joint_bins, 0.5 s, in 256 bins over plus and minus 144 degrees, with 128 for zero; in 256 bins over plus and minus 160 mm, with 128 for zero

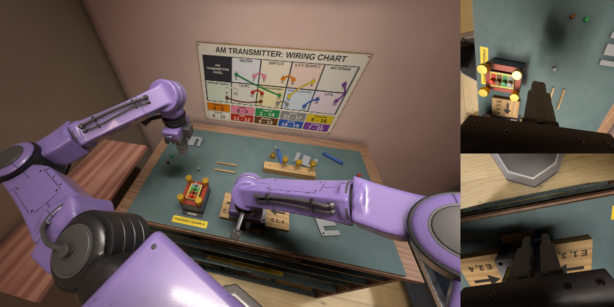R joints 109 -17 59 89 -49 -65 87, 334 147 50, 0 0 -100, -42 91 0, 15. L joints 114 99 76 123 -44 -125 2, 370 430 202, 0 0 -100, 91 41 0, 0. Torso joints 764. Base. Head 36 48. Camera 114 46 663, 54 39 -74, 58 -81 0

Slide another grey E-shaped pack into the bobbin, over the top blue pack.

128 128 128 129 128 129 128 82 128 128 128 128 128 128 128 0 128 128 128 128 128 128
